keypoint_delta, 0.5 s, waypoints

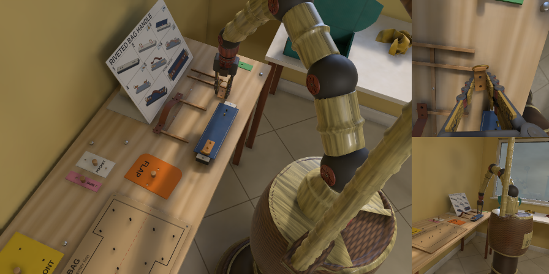R 145 1152 1070, 0 100 0, 97 0 -23, 29. Base. Camera 1172, 5 81 58, 100 -7 0

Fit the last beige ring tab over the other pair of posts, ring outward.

R509500498503500498493500502 B500500500
